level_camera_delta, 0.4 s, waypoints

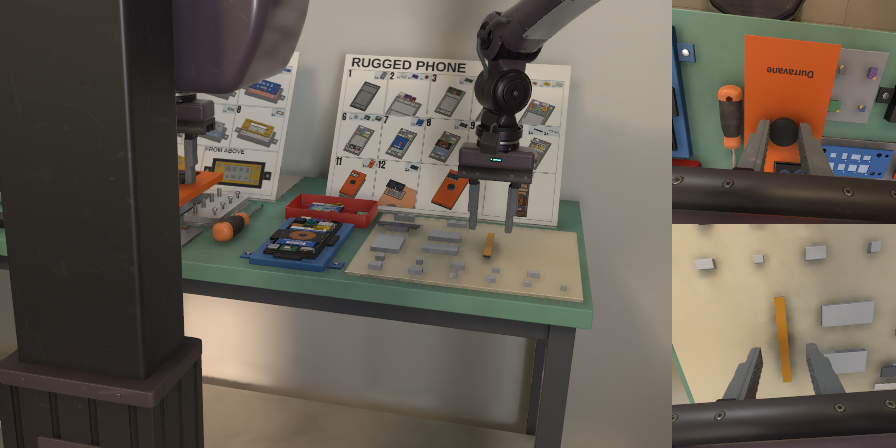R 252 381 1172, 0 100 0, -97 0 25, 44. L -244 330 1231, 0 100 0, -97 0 24, 28. Base. Camera 1283, 1 31 95, 100 -2 0

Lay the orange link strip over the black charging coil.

R500519500500500500479 L500500500500500500472 B500500500
